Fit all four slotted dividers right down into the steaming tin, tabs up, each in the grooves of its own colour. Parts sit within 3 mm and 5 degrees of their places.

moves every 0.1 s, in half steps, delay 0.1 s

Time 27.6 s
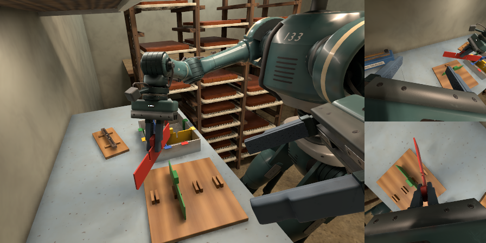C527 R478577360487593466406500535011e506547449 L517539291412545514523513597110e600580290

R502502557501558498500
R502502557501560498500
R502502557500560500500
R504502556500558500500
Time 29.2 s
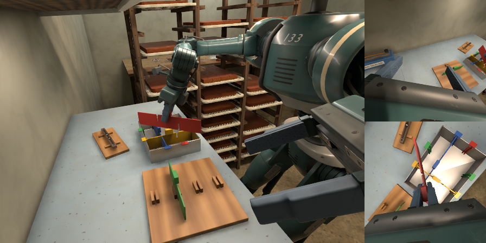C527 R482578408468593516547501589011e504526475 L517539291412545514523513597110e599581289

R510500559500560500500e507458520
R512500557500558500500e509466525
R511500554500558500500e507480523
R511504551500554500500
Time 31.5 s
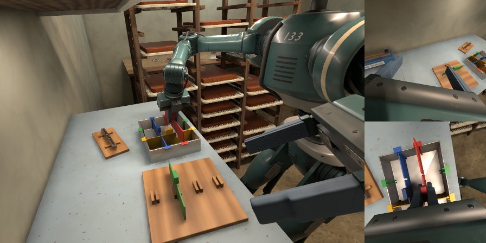C527 R485592428488593534594500535011e506526483 L517539291412545514522513597110e600580290

R500524500
R500524500
R500524500
R500524500
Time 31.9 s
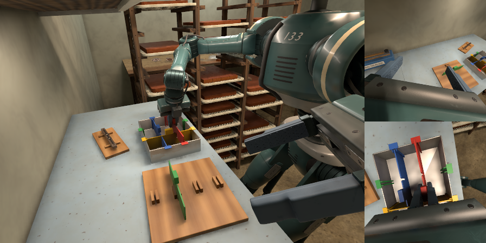C527 R486597428488593534594500535011e506529482 L517539291412545514522513597110e600580290

R500522500
R500522500
R500518500
R500514500
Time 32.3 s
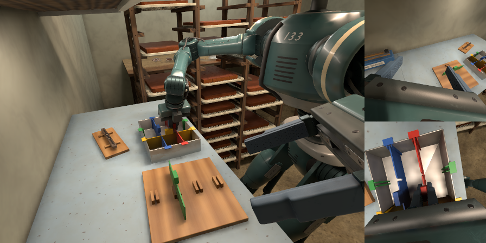C527 R486601428488593534594500535011e506532482 L517539291412545514522513597110e600580290

hold
hold
hold
R500500500
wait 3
R500500500500500500514
hold
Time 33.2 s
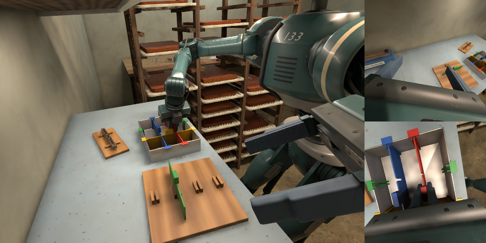C527 R486602428488593534594500535011e506532482 L517539291412545514522513597110e600580290

hold
hold
hold
hold
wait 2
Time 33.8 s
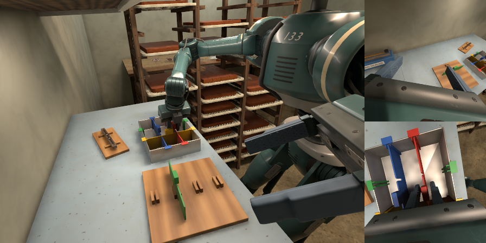C527 R486602428488593534594500535025e506532482 L517539291412545514522513597110e600580290

R500492500
R500470500
R500442497
R499416494500496500500
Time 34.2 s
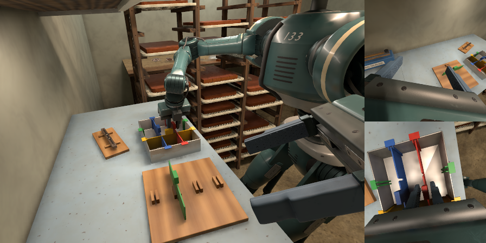C527 R486596428487593534594500535025e506529482 L517539292412545514522513597110e600580290

R500410487500486500500
R499430469500466500500
R498460453500448500503
R497484448500440500500
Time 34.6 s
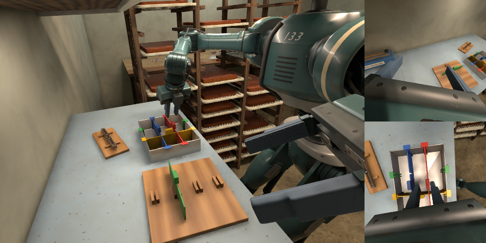C527 R485581423480593531584500555028e505521480 L517539291412545514522513597110e600580290

R499496446500438500500
R497500445500438500500
R498500443500438500500e496488476
R498500443500438500500
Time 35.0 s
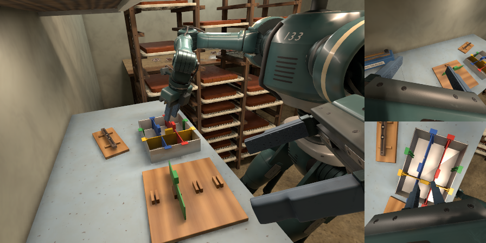C527 R485581411469593519552499586028e504520476 L517539291412545514522513597110e600580290

R500500444500438500503
R500500444500440500500
R501500443500440500500
R502500441499438502500
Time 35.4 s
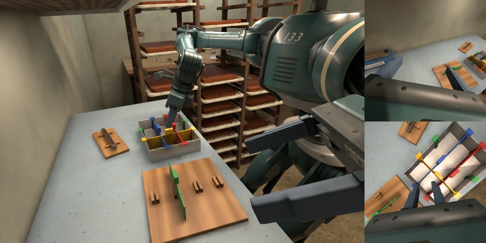C527 R485581399464593505510499599031e504519472 L517539291412545514522513597110e600580290

R503500444498438499503
R506500444498438499500
R504500442500438500500
R504500442499438502500e498498483
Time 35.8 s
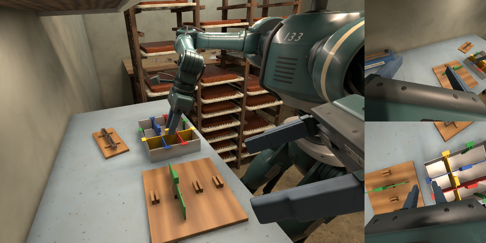C527 R486581387466593488466500594034e503520469 L517539292412545514522513597110e600580290

R503500444500438500500
R504500445500438500500
R507500445500438500504
R507498445499438502500
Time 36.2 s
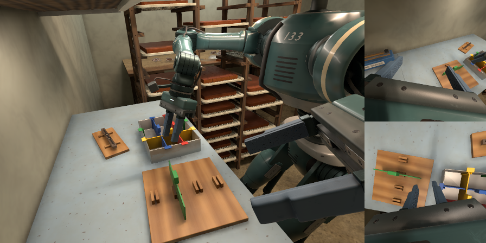C527 R487581376475593475429499570037e502521465 L517539291412545514522513597110e600580290

R507500445500440500500
R507502445500438500500
R507502448500438500500
R507504448498438499500
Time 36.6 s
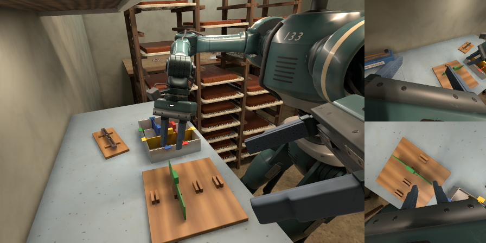C527 R489581364488593466406500533038e502524458 L517539291412545514522513597110e600580290

R507510448500438500500
R507514448499438502500
R508516453499444502500
R506514462500454500500
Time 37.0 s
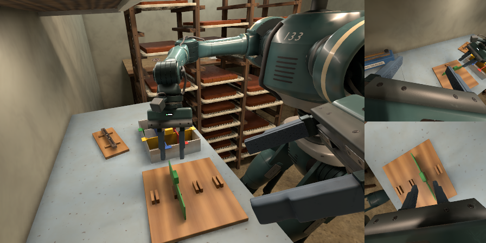C527 R491584354504593464400500491038e503529448 L517539291412545514522513597110e600580290

R504510472500466500500
R502508484500480500500
R502504494499490502500
hold
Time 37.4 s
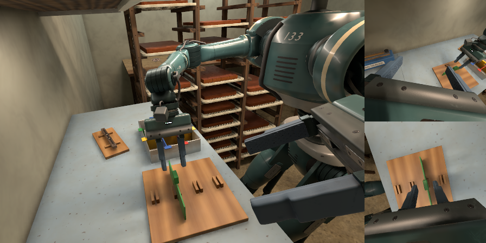C527 R491585350510593465404500474038e504531442 L517539291412545514522513597110e600580290

R500500500
hold
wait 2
R501520496500500500495
R500540493500500500488
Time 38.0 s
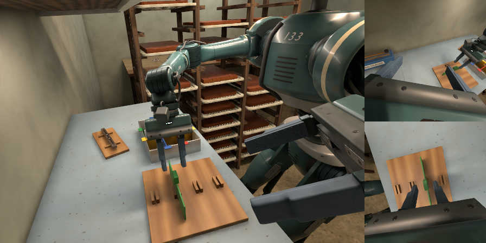C527 R491585350509593465404500473038e504532442 L517539291412545514522513597110e600580290

R502554491
R503554492500500500483
R502546494
R502536494
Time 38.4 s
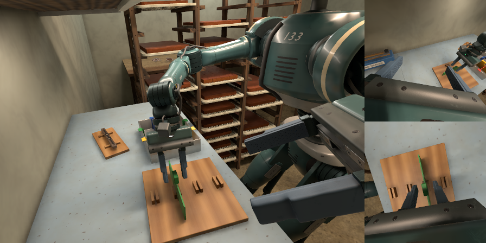C527 R492596348510593465404500473037e505537440 L517539291412545514522513597110e600580290

R501520496
hold
hold
R500498500500500500478
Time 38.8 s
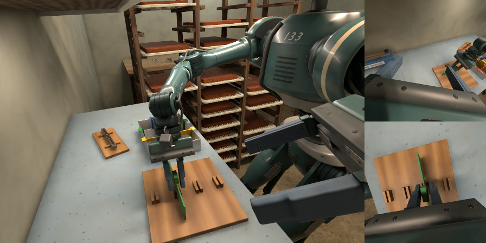C527 R492600347510593465404500473021e506539439 L517539291412545514522513597110e600580290

hold
hold
hold
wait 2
R500474500
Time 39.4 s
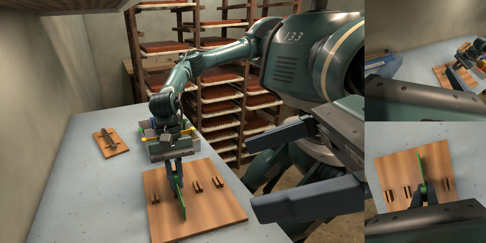C527 R492600347510593465404500473011e506539439 L517539291412545514522513597110e600580290

R499448502
R499420504500502500500
R497410513500506500500
R492418540500520500500
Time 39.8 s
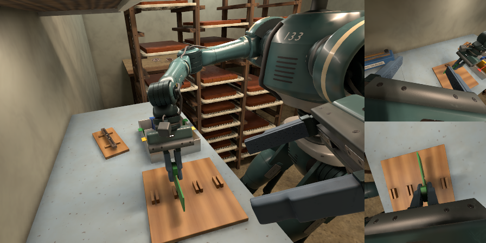C527 R492588348509593465403500474011e504531441 L516539291412545514523513597110e600580290

R485438569501534498500
R479466593500546497500
R476488603500554500500
R476500610500556500500
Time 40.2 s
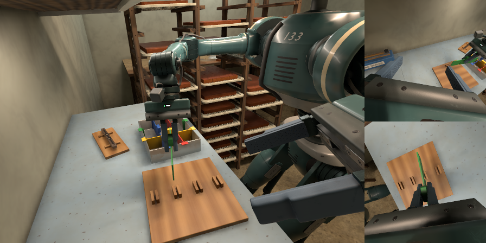C527 R488577363500593464400500500011e502525460 L517539291412545514523513597110e600580290

R476502610500556500500
R475502612500558497500e518482597
R475504612500558497500
R476504613501556498500
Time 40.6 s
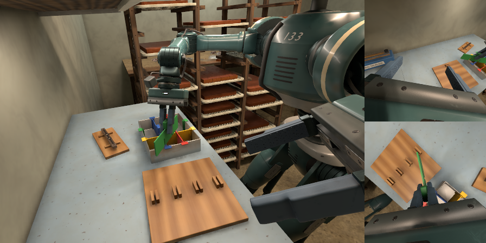C527 R483577386485593466409500541011e506522481 L517539291412545514523513597110e600580290

R476502613502556501500
R476502613500556500500
R476502613500556500500
R477504611501556498500
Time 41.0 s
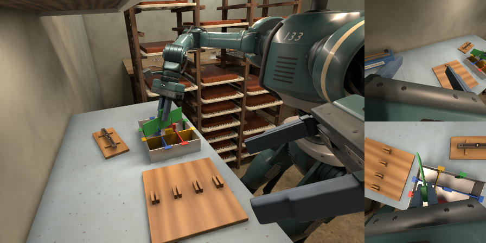C527 R478578409473593475432500573011e513521498 L517539291412545514523513597110e600580290

R478506604500554500500
R484512583500542500500e533498543
R490520558500528500500
R494518531501516498500
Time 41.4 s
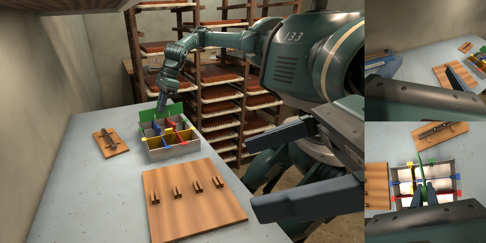C527 R474580429466593485461500592011e520522508 L517539292412545514523513597110e599581290

R497514510
hold
hold
R500500500
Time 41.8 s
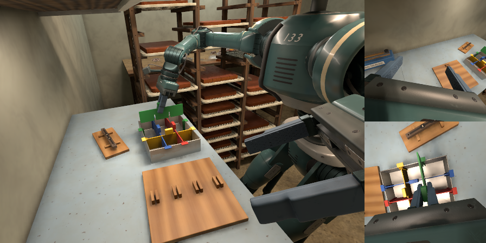C527 R473582432466593487465500594011e520522508 L517539291412545514522513597110e599581290

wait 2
R502512501502500501500
R503526502
R503532502502500501500
R503528502503500500500
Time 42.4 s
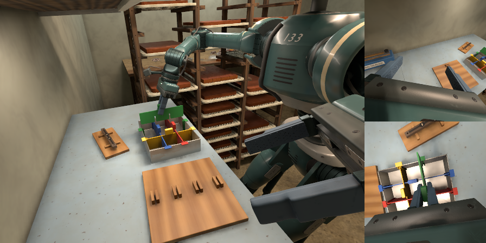C527 R473586432466593488465499594011e520524508 L517539291412545514522513597110e599581290

R502524501
R500524500
R499524502
R500524500
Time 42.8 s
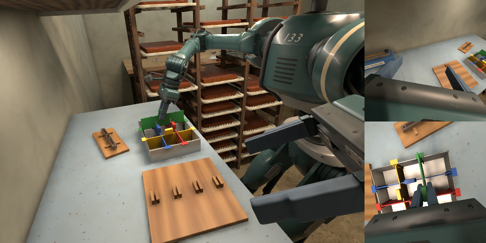C527 R474591432466593489465498594011e520527508 L517539291412545514522513597110e599581290

R500524500
R500524500
R500524500
R500524500
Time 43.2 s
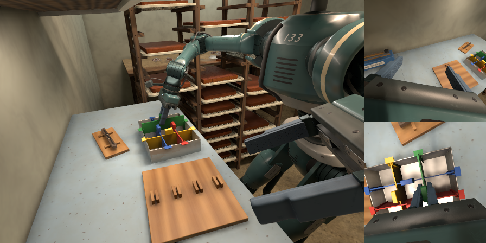C527 R473596432466593489465498594011e519529507 L517539291412545514522513597110e599581290

R500524500
R500522500
R500518500
R500514500
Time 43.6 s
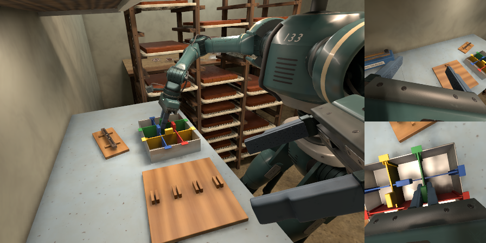C527 R474601432466593489465498594011e519531507 L517539291412545514522513597110e599581290

hold
R499506502
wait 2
R500500500
hold
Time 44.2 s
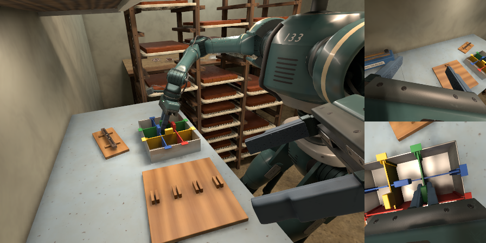C527 R474602432466593488465499594011e519532507 L517539291412545514522513597110e599581290

hold
hold
R500500500500500500514
hold
hold
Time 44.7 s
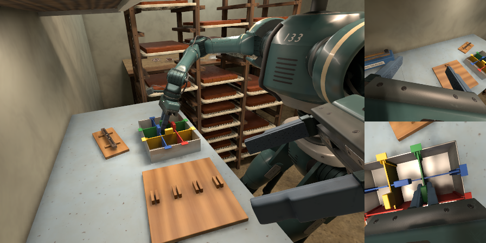C527 R474602432466593489465498594016e519532507 L517539291412545514522513597110e599581290

hold
R500492500
R500472500
R502446501
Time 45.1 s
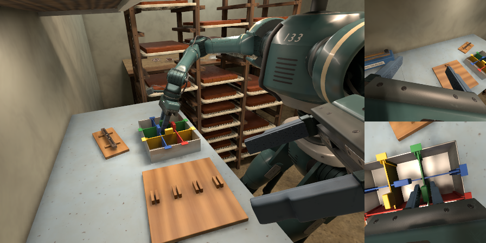C527 R474601432466593489465498594025e519531507 L517539291412545514522513597110e599581290

R506422502
R518412503500500500509
R537414508
R550428511500500500508e523464523
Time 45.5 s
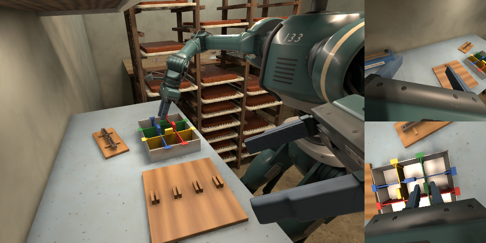C527 R476585433465593489465498594034e522524510 L517539291412545514522513597110e599581290

R547446511
R537466508
R524482506
R512492504
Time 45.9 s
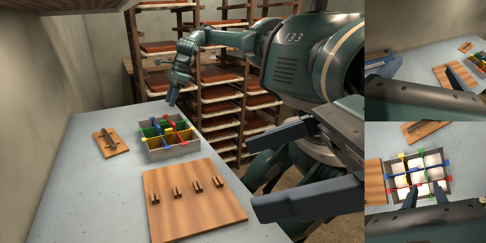C527 R485574435465593489465498594038e526520514 L517539291412545514522513597110e600581290

hold
hold
hold
hold
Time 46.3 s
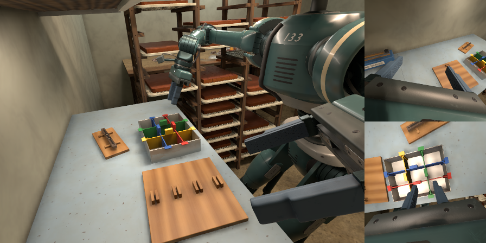C527 R486574435465593489465498594038e526520514 L517539291412545514522513597110e600581290

hold
hold
hold
hold
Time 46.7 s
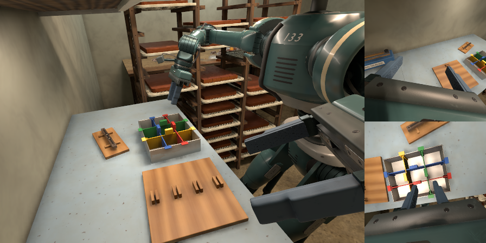C527 R486574435465593489465498594038e526520514 L517539291412545514522513597110e600581290

hold
hold
hold
hold
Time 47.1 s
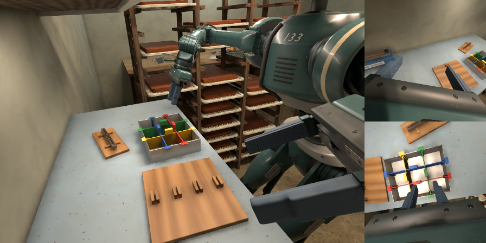C527 R486574435465593489465498594038e526520514 L517539291412545514522513597110e600581290

done
